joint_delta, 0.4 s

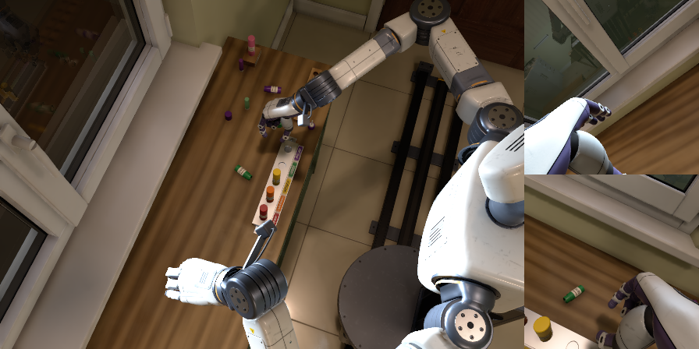R joints 83 57 -95 112 55 -51 72, 565 -182 880, -2 28 -96, 100 1 -2, 22, tips 15 21 125, 15 72 126, 6 44 74, -10 40 66, -22 39 60. L joints 95 59 -56 104 76 -100 39, 539 307 1171, 0 0 -100, -100 0 0, 96, tips 15 12 123, 21 -106 124, 4 -106 125, -13 -107 122, -28 -104 102. Torso joints 642. Base. Camera 380 467 2144, 13 -38 -92, -94 -33 1

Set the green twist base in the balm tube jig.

R486477491428398394693499t500500500i500500500m500500499r500500500l500500500 B500500500
